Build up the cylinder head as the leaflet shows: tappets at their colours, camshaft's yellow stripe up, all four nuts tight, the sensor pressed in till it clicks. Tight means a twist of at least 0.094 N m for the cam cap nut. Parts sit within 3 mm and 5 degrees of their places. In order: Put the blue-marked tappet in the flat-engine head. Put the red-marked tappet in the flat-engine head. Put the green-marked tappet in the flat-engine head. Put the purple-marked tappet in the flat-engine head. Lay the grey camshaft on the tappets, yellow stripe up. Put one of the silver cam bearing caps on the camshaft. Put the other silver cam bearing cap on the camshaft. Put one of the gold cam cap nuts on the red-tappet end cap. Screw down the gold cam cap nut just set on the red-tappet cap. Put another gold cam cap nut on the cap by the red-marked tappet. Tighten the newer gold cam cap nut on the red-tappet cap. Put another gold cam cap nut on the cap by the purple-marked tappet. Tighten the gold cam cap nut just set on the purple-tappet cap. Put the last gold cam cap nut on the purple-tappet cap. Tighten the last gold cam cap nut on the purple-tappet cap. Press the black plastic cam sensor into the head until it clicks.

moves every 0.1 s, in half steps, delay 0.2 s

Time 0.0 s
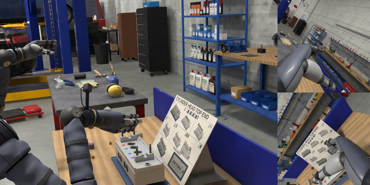C513 R479585542526516595591527470096t515488623i521606624m504606625r487607622l472604602e451636457 L402529625598514516511532406096t515512623i521394624m504394625r487393622l472396602e322594631

hold
R500496500 L500496500
R500484500e500486500 L500484500e500486500
R500470500e499470498 L500470500e499470498
R499456498e500458500 L499458498e500458500
R499448498e505452506 L499448498e506450501
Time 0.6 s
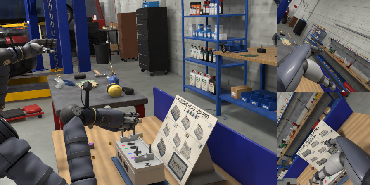C513 R479582542526515595591527470096t515488623i521606624m504606625r487607622l472604602e451632457 L402526626598514516511532406096t515512623i521394624m504394625r487393622l472396602e323590631

R500446500e507450509 L500446500e507448502
R501456502e502456503 L500456500e503456500
R500460500e500460500 L500458500e500458500
R499462498e498462497 L500460500e499460498
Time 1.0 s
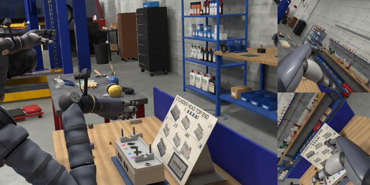C513 R479571542526516595591527470096t515488623i521606624m504606625r487607622l472604602e452622458 L402515625598514516511532406096t515512623i521394624m504394625r487393622l472396602e324580631

R499458498e499460498 L500460500e500460500
R500458500e500458500 L499460498e500460500
R500460500e500458500 L500460500e500460500
R500460500e500460500 L500460500e500460500
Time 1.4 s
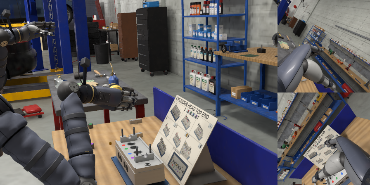C513 R479561542526516595591527470096t515488623i521606624m504606625r487607622l472604602e452614458 L402505625598514516511532406096t515512623i521394624m504394625r487393622l472396602e324571631

R500462500e498462497 L500462500e497462500
R500472500e491466489 L499470498e490468497
R500488500e491480489 Le492482499
hold
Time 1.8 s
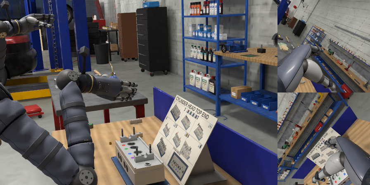C513 R479555542526516595591527470096t515488623i521606624m504606625r487607622l472604602e451606457 L402498625598514516511532406096t515512623i521394624m504394625r487393622l472396602e323563631

R500500500 L501500502
hold
hold
hold
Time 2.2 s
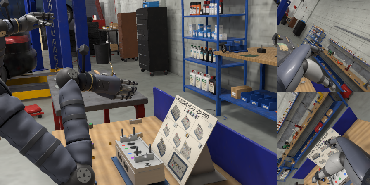C513 R479555542526516595591527470096t515488623i521606624m504606625r487607622l472604602e451605457 L402499626598514516511532406096t515512623i521394624m504394625r487393622l472396602e322563631

B502500505
B505500515
L501500502 B510500528
R499500506 L499502506 B514501541
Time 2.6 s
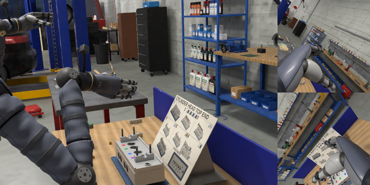C513 R479554544525515596592527472096t515488623i521606624m504606625r487607622l472604602e452605459 L400498626597514518513532406096t515512623i521394624m504394625r487393622l472396602e321563631

B518501552
R499500506 B522501560
B525501567
R500500503 L500500500 B526502574
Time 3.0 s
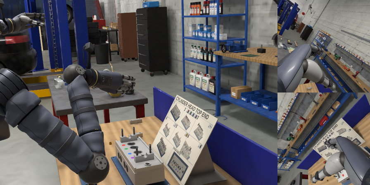C513 R475554569511516598595527485096t515488623i521606624m504606625r487607622l472604602e462605480 L386499639594514531526532409096t515512623i521394624m504394625r487393622l472396602e307563631

L498500501 B527502578
B528502577
B528502575
B526502573
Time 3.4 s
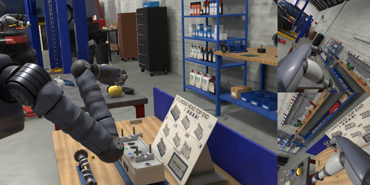C513 R464555605488516598596527507096t515488623i521606624m504606625r487607622l472604602e470605516 L361499652584514552546532417096t515512623i521394624m504394625r487393622l472396602e285563627

B524502567
B521501559
B518501550
R502498496 L502498496 B514501540
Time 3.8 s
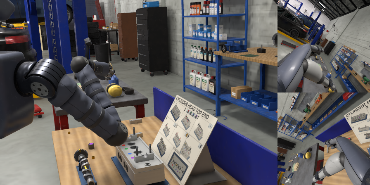C513 R445555636467516593592527528096t515488623i521606624m504606625r487607622l472604602e471605548 L334499660571514569563532429096t515512623i521394624m504394625r487393622l472396602e267563620

B510501528
L503498498 B505501514
R503500495 L505498496 B502500502
L505498496 B502500492
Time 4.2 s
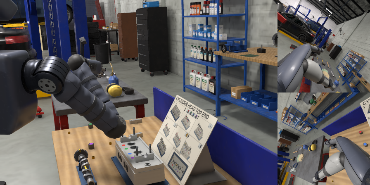C513 R437555646461516591590527534096t515488623i521606624m504606625r487607622l472604602e470605562 L325499661566514574568532434096t515512623i521394624m504394625r487393622l472396602e260563615

B504500482
B506500472
R502502503 B508500462
B510500453
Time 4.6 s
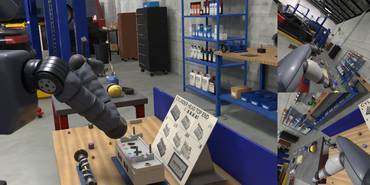C513 R443554643465515592591527530096t515488623i521606624m504606625r487607622l472604602e472605558 L332498664569514571565532431096t515512623i521394624m504394625r487393622l472396602e265563622

R503500498 L504500499 B511500446
L504498499 B513500439
B514499433
R503500500 B516499426
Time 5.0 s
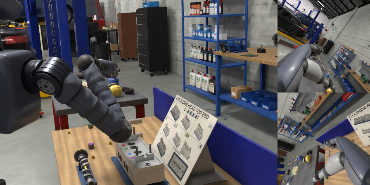C513 R465554632482516597595527514096t515488623i521606624m504606625r487607622l472604602e477605545 L359498673581514557551532420096t515512623i521394624m504394625r487393622l472396602e282563640

L504502502 B517499422
B517499419
B517499417
B518499416
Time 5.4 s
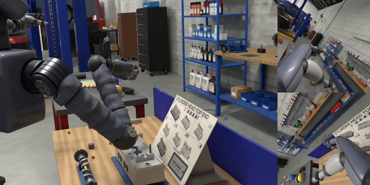C513 R486555616501516599596527494096t515488623i521606624m504606625r487607622l472604602e481605526 L391499677591514540534532412096t515512623i521394624m504394625r487393622l472396602e313563662

B519499415
B518499416
B517499418
B516499422
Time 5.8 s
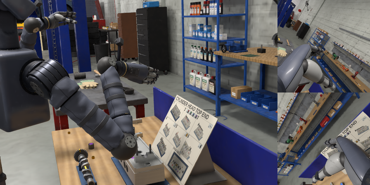C513 R507555590525516596592527471096t515488623i521606624m504606625r487607622l472604602e480605505 L429499673598514517512532406096t515512623i521394624m504394625r487393622l472396602e350563678

B516499427
L496498498 B515499433
B513499440
R498500501 B511499448
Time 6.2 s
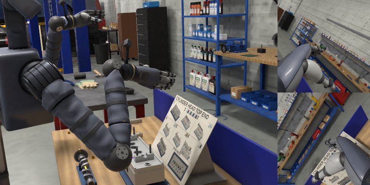C513 R519555564545516588584527452096t515488623i521606624m504606625r487607622l472604602e475605487 L461498661599514496492532406096t515512623i521394624m504394625r487393622l472396602e385563684

B510499456
B508500465
R498500501 B505500475
R500500503 L497500502 B503500485
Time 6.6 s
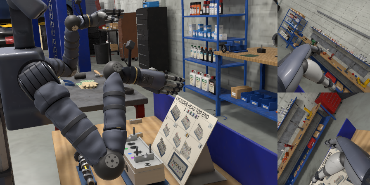C513 R524555547557516581576527441096t515488623i521606624m504606625r487607622l472604602e469605476 L480498651597514482479532408096t515512623i521394624m504394625r487393622l472396602e407563683

R498498504 L492500503
hold
hold
L500498500
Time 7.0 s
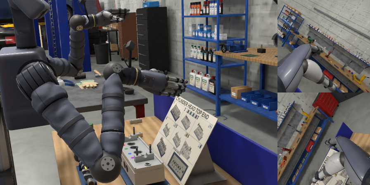C513 R525554544559516579575527439096t515488623i521606624m504606625r487607622l472604602e468605474 L483499649597514480476532408096t515512623i521394624m504394625r487393622l472396602e411563683

hold
L502500499
hold
hold
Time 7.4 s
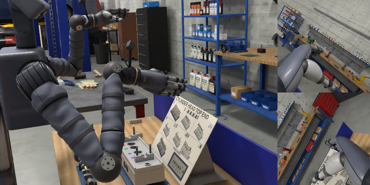C513 R525555544559516579575527439096t515488623i521606624m504606625r487607622l472604602e468605474 L483498649597514480476532408096t515512623i521394624m504394625r487393622l472396602e411563683

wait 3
Li499500500m500507500r500502500
Li497500500m500533494r500520501l501508504
Li495500500m501556473r501552487l503537506
Li495500500m502552457r502563458l507561486
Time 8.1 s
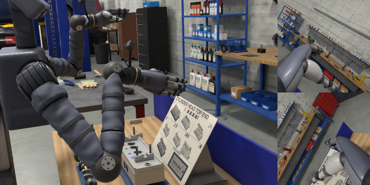C513 R525555544559516579575527439096t515488623i521606624m504606625r487607622l472604602e468605474 L483499649597514480476532408096t515512623i520394624m504405625r487398622l472397603e411563683

Lm502529460r502543447l506555457
Lr502515460l504527453
Lm501502491r501502486l501504471
Lm500500494r500500498l500499491
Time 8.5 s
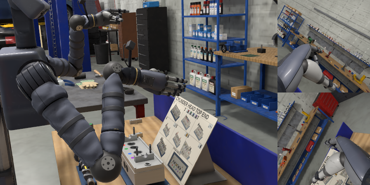C513 R525555544559516579575527439096t515488623i521606624m504606625r487607622l472604602e468605474 L483499649597514480476532408071t515512623i515395624m506456580r490460572l479462570e411563683

Lm500500496r500500497l501500497
hold
Lt500498500i500504501l500500499
L508512504501500504500t500490502i500515502
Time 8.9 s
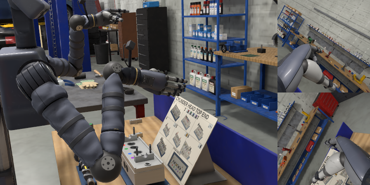C513 R525555544559516579575527439096t515488623i521606624m504606625r487607622l472604602e468605474 L483498649597514480476532408072t515512623i515395624m506456574r490460567l479461560e411563683

L519528511500498510500t500487501i500517501
L529548518501496517500t500485501i500514501
L536568523503494523500t500489500i500511500
L537586524504494528500t500488500i500511500
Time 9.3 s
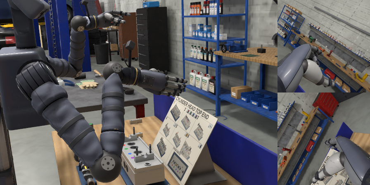C513 R525554544559516579575527439096t515488623i521606624m504606625r487607622l472604602e468605474 L487504651596521481475530408050t515499625i515412625m506457574r490460567l479461560e410565683

L534596521502494532500i500505500e478518502
L528602516500492533500t500487499i500510499m500500498r500500498l500500499e481514502
L521604511500492533500t500498500i500502500m500500499r500500499l500499500
L515606509502494534500t500497500m500500501l500500501
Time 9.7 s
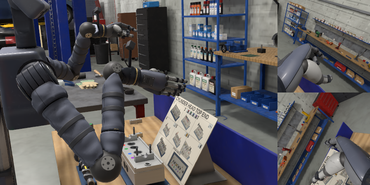C513 R525555544559516579575527439096t515488623i521606624m504606625r487607622l472604602e468605474 L494528656589544487473525407029t515485624i515424625m506456573r490460566l479461559e406569683

L509606505500494536500m500500501l500500501
L505608503499492534500
L503608500499492534500e496518495
L500608497498494532500e495520494
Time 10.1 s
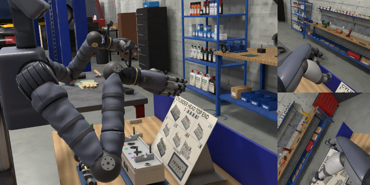C513 R525555544559516579575527439096t515488623i521606624m504606625r487607622l472604602e468605474 L496549658577562490473519406029t515484624i515423626m506457574r490460566l478461560e404574682

L498608497496494531500e495524491
L496610498498494530500e495524491
L495608497498494527500e493524491
L492608496497494525500
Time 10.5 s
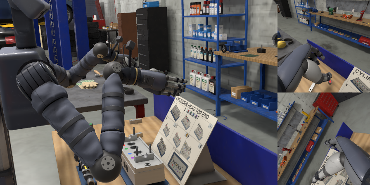C513 R525555544559516579575527439096t515488623i521606624m504606625r487607622l472604602e468605474 L495573657562578492473511404029t515484624i515423626m506457574r490460566l478461560e403578680

L491610495496496521500
L489610496498496517500
L489610496497496515500e480528490
L491610495497498512500e479526489
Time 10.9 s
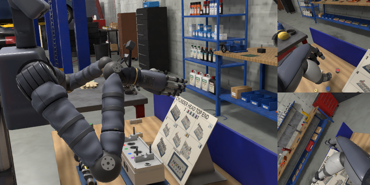C513 R525555544559516579575527439096t515488623i521606624m504606625r487607622l472604602e468605474 L492600656548588492476504403029t515484624i515423626m506456574r490460566l478461560e399585677

L488610494499498511500e477528487
L488610494499498508500e478530485
L488610494499498506500e478530485
L489606496499500506500
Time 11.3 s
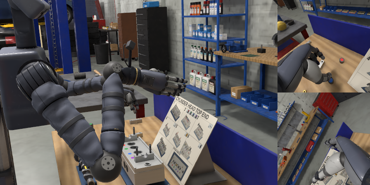C513 R525555544559516579575527439096t515488623i521606624m504606625r487607622l472604602e468605474 L490624655541591491477501403029t515484624i515423626m506456574r490460566l478461560e395591675

L489600496
L490582497
L492562499500498500500
L496536498
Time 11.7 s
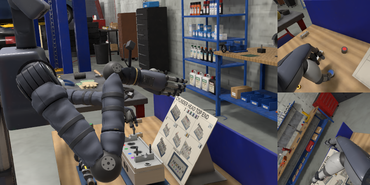C513 R525555544559516579575527439096t515488623i521606624m504606625r487607622l472604602e469605474 L488643654539592491477500403029t515484624i515423626m506456574r490460566l478461560e391597671

L499514498
hold
hold
L502510499
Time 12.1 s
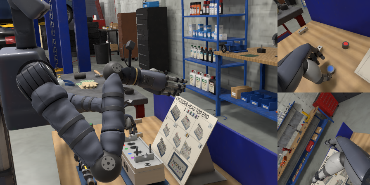C513 R525555544559516579575527439096t515488623i521606624m504606625r487607622l472604602e469605474 L487647654539592491478500403029t515484624i515423626m506456574r490460566l478461560e390599669

L505522496e506504495
L508534494
L511538494t500495500i500504500
L509536495i500505500
L508526497t500495500i500505500
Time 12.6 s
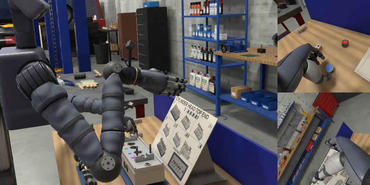C513 R525554544559516579575527439096t515488623i521606624m504606625r487607622l472604602e468605474 L488653653539592491478500403029t515484624i515423626m506456574r490460566l478461560e392601667

L503514498t500496500i500505500
L502506499t500496500i500505500
Lt500496500i500505500
Lt500496500i500506500
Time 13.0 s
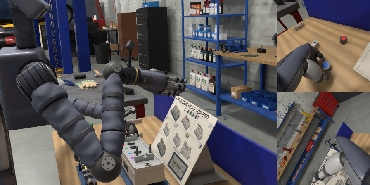C513 R525555544559516579575527439096t515488623i521606624m504606625r487607622l472604602e468605474 L490657653539592491478500403020t515478625i515429626m506457574r490460566l478461560e392602666

Lt500495500i500506500
Lt500498500i500501500
Lt500494498i501507498m500500499l501500499
L500498500t501487497i502513496m500500497r500500497l501500497
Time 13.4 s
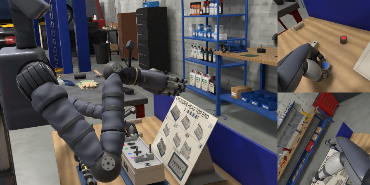C513 R525555544559516579575527439096t515488623i521606624m504606625r487607622l472604602e468605474 L490658653539592491478500403015t515475625i515433626m506457574r490460566l478461560e392602666

L507486502500502503500t501482495i502518494
L517468505500504500500m500500497r500500497
L535454503500508500500t501482495i502517495m500500497r500500497l501500497
L550444499500512500500m500500497e537480509
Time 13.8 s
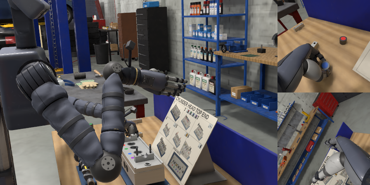C513 R525555544559516579575527439096t515488623i521606624m504606625r487607622l472604602e468605474 L492653653538592490476500403013t515474624i515435625m506456571r490460563l479461557e394602666

L556434481500516500500m500500497r500500497e548480506
L556432461500520500500m500500497r500500497l500500498
L543436438500522500500
L532442424500522500500m500500497r500499498l500499498
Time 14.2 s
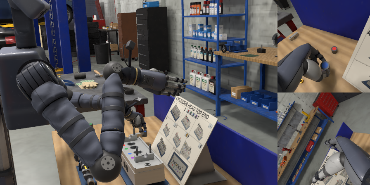C513 R525555544559516579575527439096t515488623i521606624m504606625r487607622l472604602e468605474 L504640648537592486463500407013t515473624i515434625m507456567r490461559l479461554e403598667

L518452412500524500500
L510458406500526500500e534498486
L500466403500528500500m500499498r499499499l500499499e532498485
L495474402500528500500e528504481
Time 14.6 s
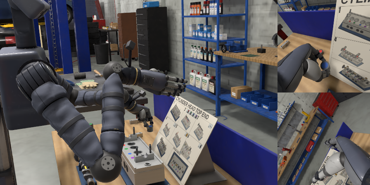C513 R525554544559516579575527439096t515488623i521606624m504606625r487607622l472604602e468605474 L507631631534592480449500414013t515473624i515434625m507456565r491460558l479460552e411598664

L491480401499528498500e525508477
L485482400499528498500r500499499l500499499
L479486399498526501500
L476490402498526501500
